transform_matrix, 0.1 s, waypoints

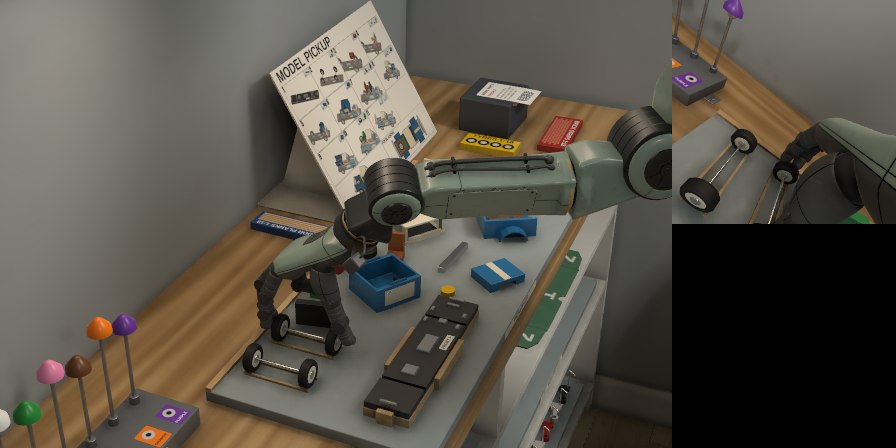R 585 389 58, 0 0 -100, 98 18 0, 106, tips 20 -7 149, 30 116 150, 8 119 150, -14 48 80. Camera -189 1366 937, 51 -70 -50, -81 -59 -2
matrix: -0.181 0.984 -0.004 0.585 0.984 0.181 0.004 0.389 0.005 -0.003 -1.000 0.058; gripper: 0.106; thumb: 0.020 -0.007 0.149; index: 0.030 0.116 0.150; middle: 0.008 0.119 0.150; ring: -0.014 0.048 0.080

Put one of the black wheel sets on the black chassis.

matrix: -0.180 0.984 0.001 0.586 0.984 0.180 -0.003 0.389 -0.003 0.001 -1.000 0.058; gripper: 0.100; index: 0.031 0.111 0.150; middle: 0.008 0.112 0.150; ring: -0.013 0.048 0.080
